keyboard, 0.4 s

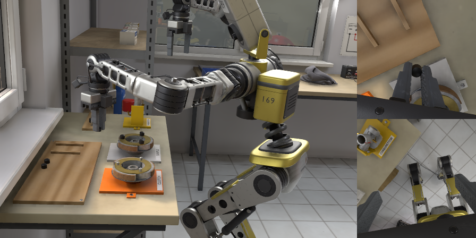R 14 218 1552, 0 100 0, 54 0 84, 110. L -232 428 1192, 0 100 1, 58 0 81, 15. Base. Camera 502, 2 31 95, 100 -7 0

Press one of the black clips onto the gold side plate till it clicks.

L> d66 r11 s74 x15
